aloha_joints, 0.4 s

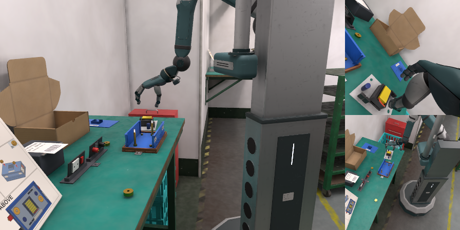R joints -66 47 127 -44 -12, 256 460 109, 20 16 -97, 24 95 21, 66, tips 15 7 125, 21 87 126, 4 87 126. Torso joints 752. Base. Camera -960 644 376, 94 -23 -26, -24 -97 -1
[-1.152, 0.824, 2.224, -0.774, -0.205, 0.68, 0.015, 0.007, 0.125, 0.021, 0.087, 0.126, 0.004, 0.087, 0.126, 0.752, 0.000, 0.000, 0.000]

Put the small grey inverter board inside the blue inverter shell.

[-1.151, 0.793, 2.236, -0.755, -0.205, 0.69, 0.015, 0.006, 0.125, 0.021, 0.087, 0.126, 0.004, 0.087, 0.126, 0.717, 0.000, 0.000, 0.000]
